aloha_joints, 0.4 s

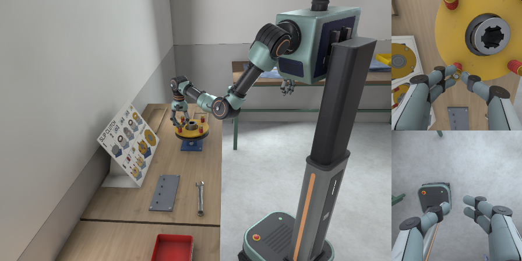R joints -8 28 121 29 -109 105, 363 -322 1040, 0 0 -100, 0 -100 0, 22, tips 0 -20 145, 12 19 146, -12 19 147. L joints 19 19 81 16 -98 37, 526 376 1002, 4 4 -100, -76 -64 -6, 6, tips 0 14 145, 12 -9 146, -12 -8 146. Torso joints 931. Base. Camera -562 1053 1699, 70 -51 -50, -60 -80 -4
[0.337, 0.329, 1.421, 0.276, -1.718, 0.644, 0.05, 0.000, 0.014, 0.145, 0.012, -0.009, 0.146, -0.012, -0.008, 0.146, -0.141, 0.482, 2.113, 0.511, -1.907, 1.825, 0.17, 0.000, -0.020, 0.145, 0.012, 0.019, 0.146, -0.012, 0.019, 0.147, 0.931, 0.000, 0.000, 0.000]

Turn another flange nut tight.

[0.331, 0.368, 1.412, 0.368, -1.707, -0.288, 0.00, 0.000, 0.000, 0.139, 0.012, 0.003, 0.141, -0.012, 0.004, 0.141, -0.142, 0.483, 2.115, 0.512, -1.907, 1.826, 0.17, 0.000, -0.020, 0.145, 0.012, 0.018, 0.146, -0.012, 0.019, 0.147, 0.931, 0.000, 0.000, 0.000]
